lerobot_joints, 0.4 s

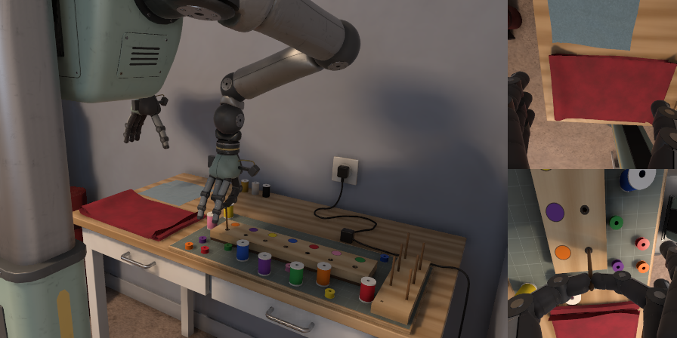R joints 77 17 -111 103 -69 -15 -6, 392 -49 100, -4 -1 -100, -100 -2 4, 0, tips 0 -11 128, 23 78 145, 0 6 131, -23 78 145. L joints 102 55 -120 108 -68 0 -128, 480 320 213, 0 0 -100, 0 -100 0, 126, tips 0 76 145, 23 -74 147, 0 -74 147, -23 -74 147. Torso joints 825. Base. Camera -423 -632 501, 82 50 -28, 53 -85 3
{"right_j1.pos": 77.3, "right_j2.pos": 17.4, "right_j3.pos": -110.5, "right_j4.pos": 103.4, "right_j5.pos": -69.4, "right_j6.pos": -15.0, "right_j7.pos": -6.1, "right_grip.pos": 0, "right_thumb_x.pos": 0.0, "right_thumb_y.pos": -10.5, "right_thumb_z.pos": 128.3, "right_index_x.pos": 23.0, "right_index_y.pos": 77.7, "right_index_z.pos": 144.9, "right_middle_x.pos": 0.0, "right_middle_y.pos": 6.3, "right_middle_z.pos": 130.5, "right_ring_x.pos": -23.0, "right_ring_y.pos": 77.7, "right_ring_z.pos": 144.9, "left_j1.pos": 101.5, "left_j2.pos": 54.8, "left_j3.pos": -120.1, "left_j4.pos": 108.4, "left_j5.pos": -68.3, "left_j6.pos": -0.1, "left_j7.pos": -128.2, "left_grip.pos": 100, "left_thumb_x.pos": 0.0, "left_thumb_y.pos": 75.7, "left_thumb_z.pos": 144.9, "left_index_x.pos": 23.0, "left_index_y.pos": -74.1, "left_index_z.pos": 146.5, "left_middle_x.pos": 0.0, "left_middle_y.pos": -74.1, "left_middle_z.pos": 146.5, "left_ring_x.pos": -23.0, "left_ring_y.pos": -74.1, "left_ring_z.pos": 146.5, "t1.pos": 825.2, "forward.pos": 0.0, "left.pos": 0.0, "turn_left.pos": 0.0}

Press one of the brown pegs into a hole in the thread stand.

{"right_j1.pos": 76.8, "right_j2.pos": 17.6, "right_j3.pos": -110.9, "right_j4.pos": 102.8, "right_j5.pos": -68.7, "right_j6.pos": -15.4, "right_j7.pos": -7.0, "right_grip.pos": 0, "right_thumb_x.pos": 0.0, "right_thumb_y.pos": 6.3, "right_thumb_z.pos": 115.1, "right_index_x.pos": 23.0, "right_index_y.pos": 77.3, "right_index_z.pos": 145.1, "right_middle_x.pos": 0.0, "right_middle_y.pos": -21.6, "right_middle_z.pos": 105.0, "right_ring_x.pos": -23.0, "right_ring_y.pos": 77.3, "right_ring_z.pos": 145.1, "left_j1.pos": 101.5, "left_j2.pos": 54.7, "left_j3.pos": -120.1, "left_j4.pos": 108.3, "left_j5.pos": -68.4, "left_j6.pos": -0.1, "left_j7.pos": -128.2, "left_grip.pos": 100, "left_thumb_x.pos": 0.0, "left_thumb_y.pos": 75.8, "left_thumb_z.pos": 144.9, "left_index_x.pos": 23.0, "left_index_y.pos": -74.1, "left_index_z.pos": 146.5, "left_middle_x.pos": 0.0, "left_middle_y.pos": -74.1, "left_middle_z.pos": 146.5, "left_ring_x.pos": -23.0, "left_ring_y.pos": -74.1, "left_ring_z.pos": 146.5, "t1.pos": 825.1, "forward.pos": 0.1, "left.pos": 0.1, "turn_left.pos": 0.0}
